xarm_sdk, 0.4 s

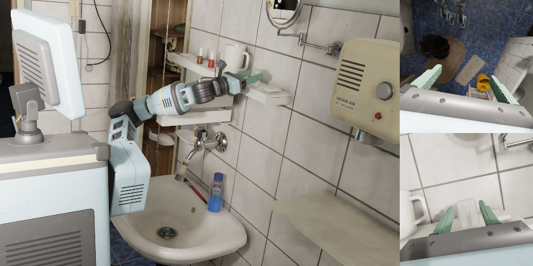R 115 -770 1521, -7 -95 30, -100 7 1, 57. L 351 252 1430, 0 0 -100, 0 100 0, 110. Camera -1028 157 1800, 79 -51 -34, -50 -86 11
right.set_servo_cartesian([115.2, -769.8, 1521.0, 1.9, -72.8, 84.0])
right.set_gripper_position(438)
left.set_servo_cartesian([351.4, 251.8, 1430.2, 180.0, 0.0, 180.0])
left.set_gripper_position(850)

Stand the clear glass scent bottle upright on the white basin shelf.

right.set_servo_cartesian([117.2, -743.4, 1526.8, 1.9, -72.8, 84.0])
left.set_servo_cartesian([351.3, 251.9, 1430.1, 180.0, 0.0, 180.0])
